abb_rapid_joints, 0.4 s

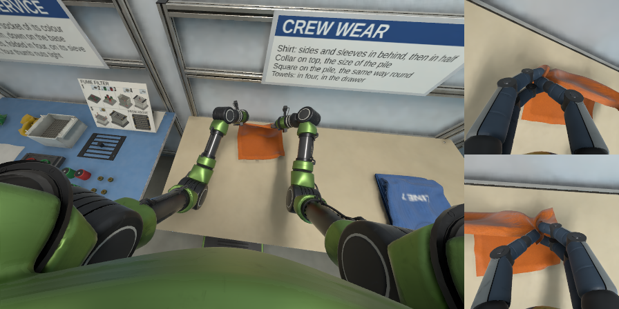R joints 6 22 89 41 -90 74, 699 -203 964, 51 -1 -86, 11 -99 7, 0, tips 0 -11 145, 12 3 146, -12 1 146. L joints -15 21 90 30 -64 108, 701 20 979, 52 0 -86, 24 -96 15, 0, tips 0 -4 142, 12 -4 147, -12 4 142. Torso joints 665. Base. Head 6 60. Camera 101 6 1654, 49 5 -87, 10 -100 0
T_ROB_R: MoveAbsJ [5.6,22.3,88.7,41.2,-90.4,73.9], vmax, fine, tool0;
T_ROB_R: g_MoveTo 0.0;
T_ROB_R: Set_thumb [0.0,-10.7,144.6];
T_ROB_R: Set_index [11.5,3.4,146.2];
T_ROB_R: Set_middle [-11.5,1.4,146.2];
T_ROB_L: MoveAbsJ [-15.2,21.2,90.2,30.4,-63.9,108.5], vmax, fine, tool0;
T_ROB_L: g_MoveTo 0.0;
T_ROB_L: Set_thumb [0.0,-3.7,142.2];
T_ROB_L: Set_index [11.5,-3.7,146.7];
T_ROB_L: Set_middle [-11.5,4.0,142.3];
Set_torso [665.2];
Set_base [0.0,0.0,0.0];
Set_head [5.6,60.2];

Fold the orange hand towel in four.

T_ROB_R: MoveAbsJ [5.9,22.6,85.5,41.5,-89.9,73.1], vmax, fine, tool0;
T_ROB_R: Set_thumb [0.0,22.1,123.1];
T_ROB_R: Set_index [11.5,-21.6,130.3];
T_ROB_R: Set_middle [-11.5,-24.5,130.1];
T_ROB_L: MoveAbsJ [-15.5,19.8,89.4,30.8,-62.9,108.4], vmax, fine, tool0;
T_ROB_L: Set_thumb [0.0,-29.5,122.2];
T_ROB_L: Set_index [11.5,24.4,129.5];
T_ROB_L: Set_middle [-11.5,20.1,132.2];
Set_head [5.5,60.2];
